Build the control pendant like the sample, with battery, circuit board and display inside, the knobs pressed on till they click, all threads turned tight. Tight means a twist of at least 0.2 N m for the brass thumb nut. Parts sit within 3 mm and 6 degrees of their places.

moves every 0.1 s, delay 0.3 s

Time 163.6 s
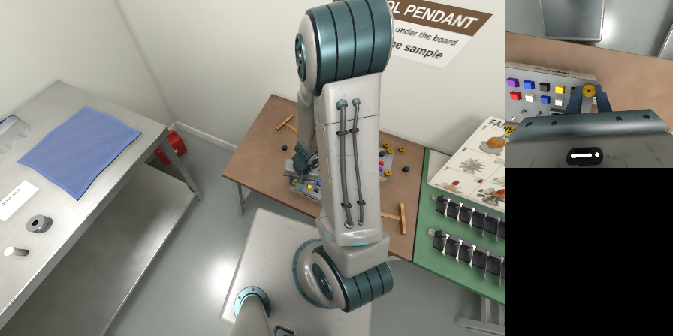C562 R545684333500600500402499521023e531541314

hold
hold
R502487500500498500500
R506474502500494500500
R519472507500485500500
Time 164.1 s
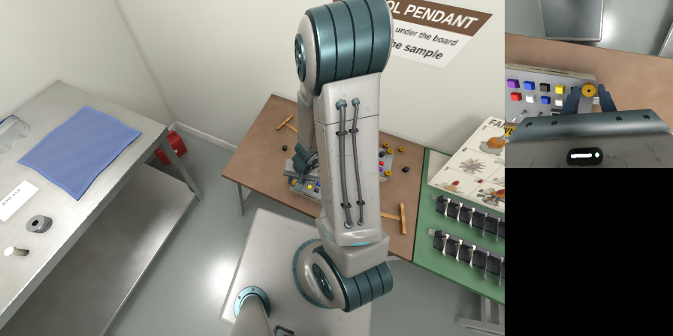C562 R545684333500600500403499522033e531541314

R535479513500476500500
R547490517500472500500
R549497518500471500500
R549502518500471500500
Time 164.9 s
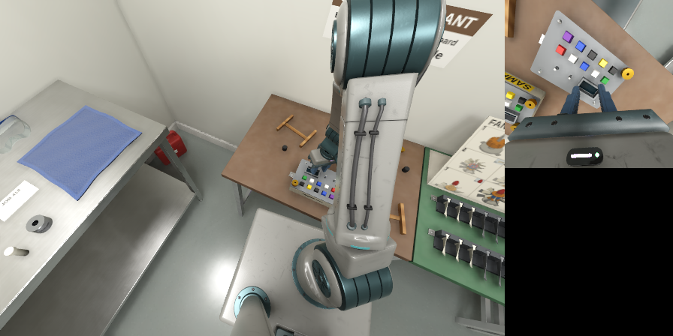C562 R571674343499600500406500466033e546537313

R549502518500471500500
R550501519501471500500
R549502518501471500500
R549502518500471500500
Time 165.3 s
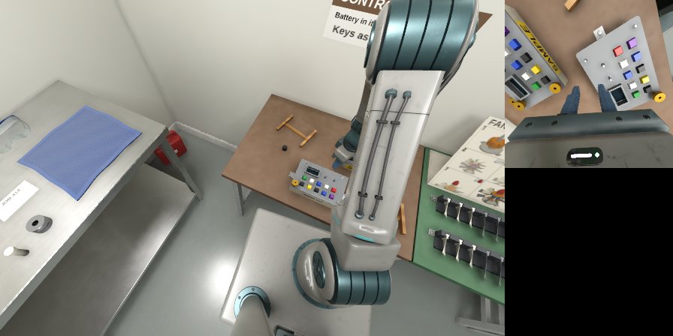C562 R592674351500600500429500430033e561542318

R549502518500471500500
R549501519500471500500
R549501518500471500500
R550502518500471500500
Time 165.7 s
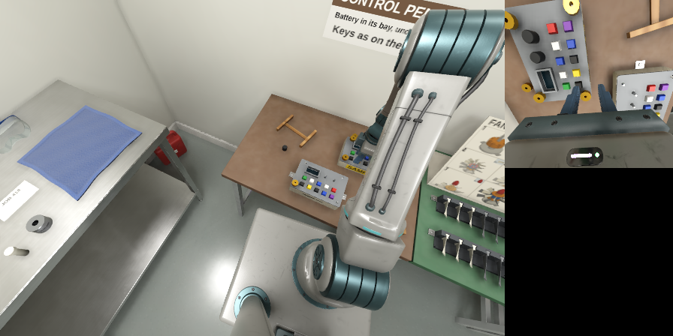C562 R613675358500600500464500407033e576548320

R550502519501471500500
R549502519501471500500
R549502518501471500500
R549502518500470500500
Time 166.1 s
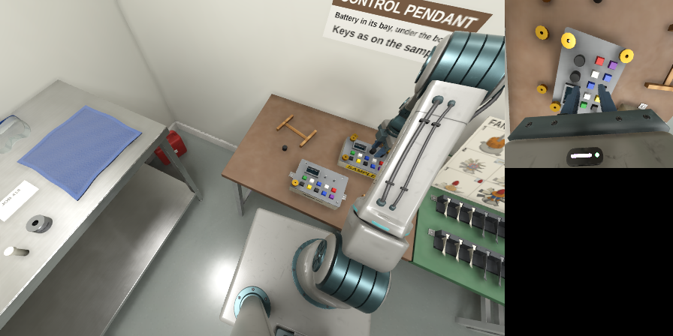C562 R634676366500600500506500400033e591557321

R549502518500470499500
R549504519501471499500
R546507519501472500500
R534517513500478500500
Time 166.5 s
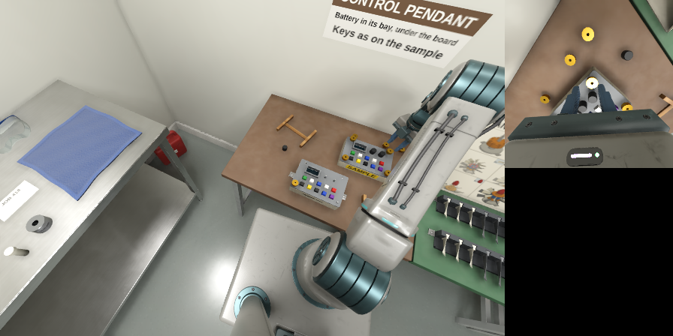C562 R655676374500600500548500412033e605571321

R520526508500486499500
R508526504501493499500
R503520502
R501511500
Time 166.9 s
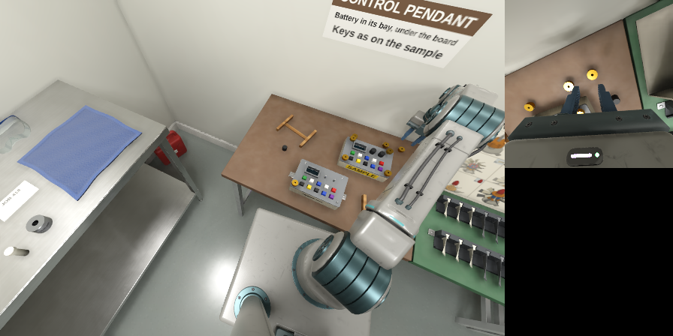C562 R671682380500600500575500434033e614591322

hold
hold
hold
R499505498500501500509
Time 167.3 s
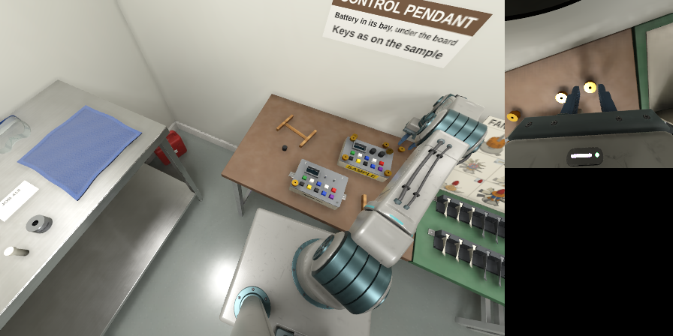C562 R673689380500600501578501437033e616595322

R499511497
R499513497
R500511499
hold
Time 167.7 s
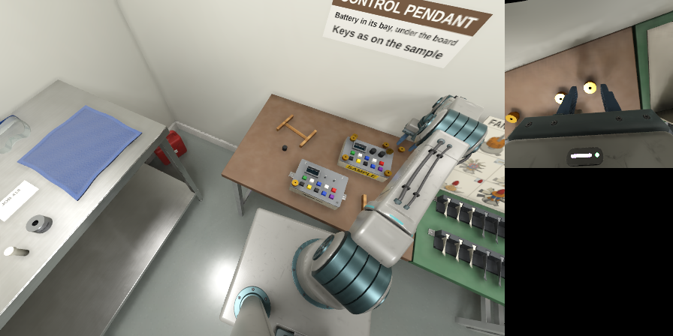C562 R672691380500600501577501436042e616596322

R500502500
hold
hold
R500499500500500500478
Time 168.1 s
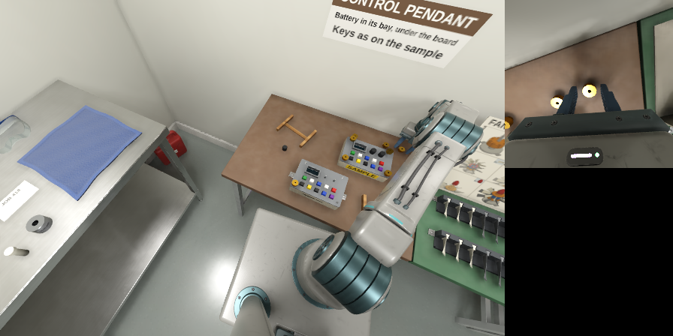C562 R672694379500600501577501436042e616598322

hold
hold
hold
R500500500500500500494
hold
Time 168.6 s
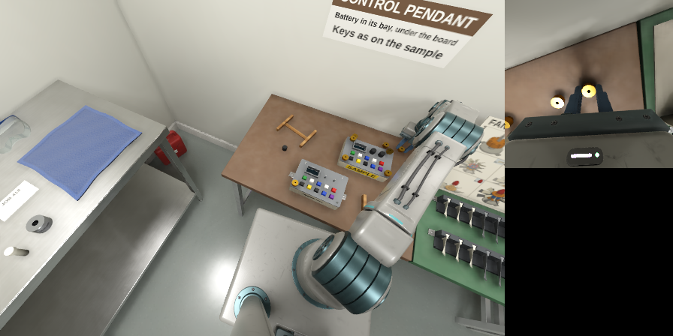C562 R672694379500600501577501436025e616598322

hold
R500488500500499500500
R499475499500495500500
R494463497500478500500
R487461493500459500500
R475470487500450500500
R463484481499448500500
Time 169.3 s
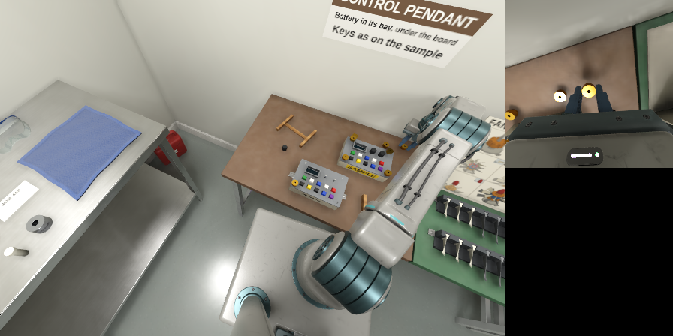C562 R671685379500600501585500447025e615590321

R455494479499448500500
R455498478499448500500
R455500477500448501500
R455500477500448501500
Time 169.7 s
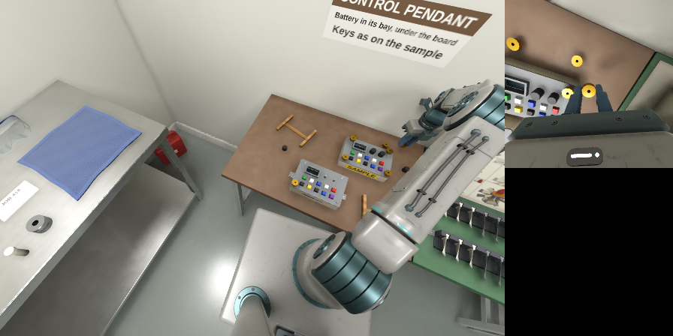C562 R658677372501600501598499518025e612570314

R455500477499448500500
R456500478499448500500
R456500478500448500500
R456500478500448501500
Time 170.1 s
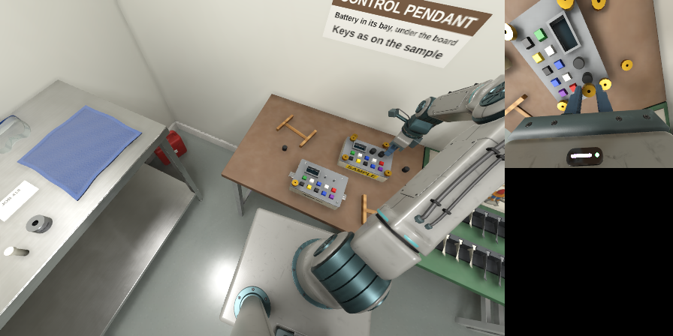C562 R639677363501600501559499581025e610557306

R455500478500448501500
R455500478499448500500
R456500478500449500500
R457500478500450500500
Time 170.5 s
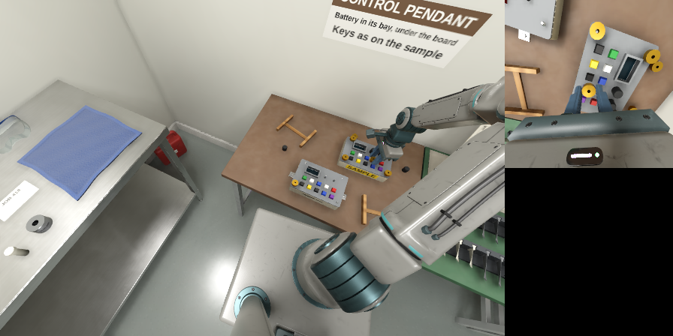C562 R620677353500600501487499599025e608550299

R463500481500457500500
R470501485499465500500
R478504489499473501500
R484507492500478501500
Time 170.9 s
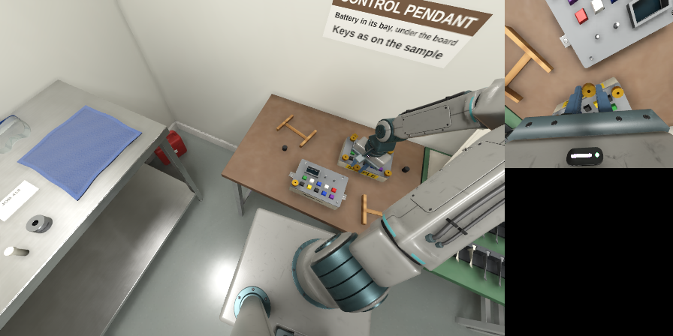C562 R603677344501600501425500566025e604545296

R490509495500484500500
R495509497500490500500
R498506499500495500500
hold
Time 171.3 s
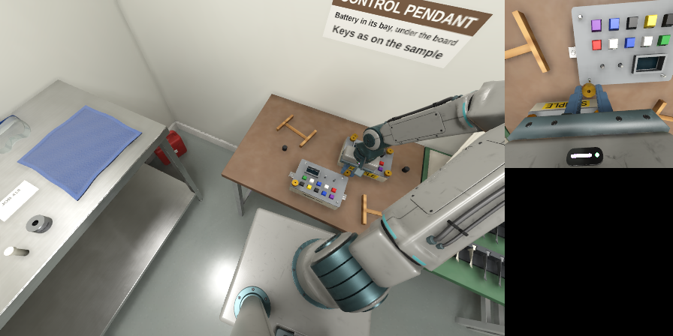C562 R595680341501600501407500538025e604545297

hold
hold
R501501499
R501502497
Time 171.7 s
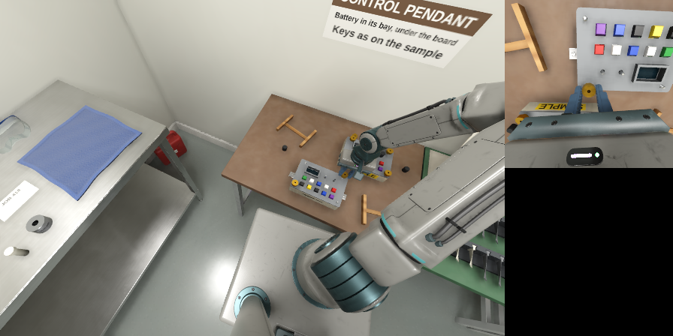C562 R595681340500600501406500533025e604546298

R501504498
R501505499
R500504500
R500502500
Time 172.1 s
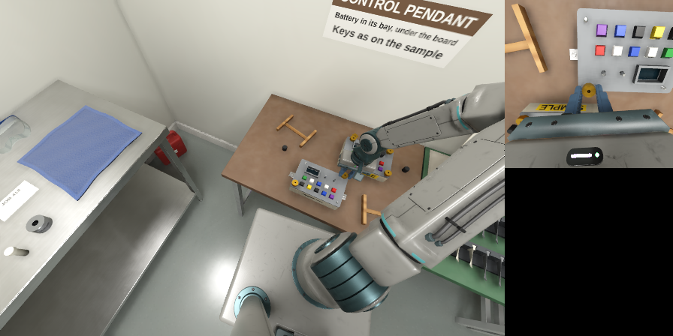C562 R595682340501600501406500533025e605546298

hold
hold
R501501500500523500504
R501501500500546500500
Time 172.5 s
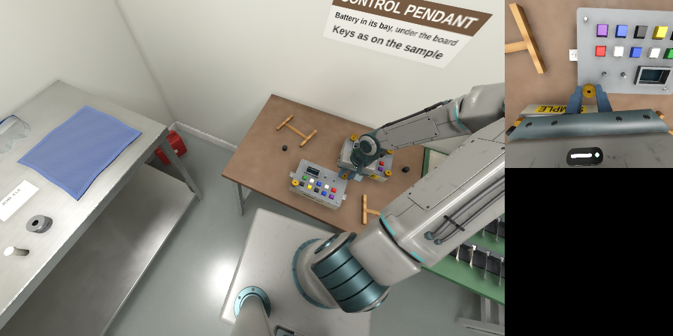C562 R595683340500600501406500534024e605547299

R501500500500556500500
R501500500500557500500
R501500499499557500500
R501500499499557500500
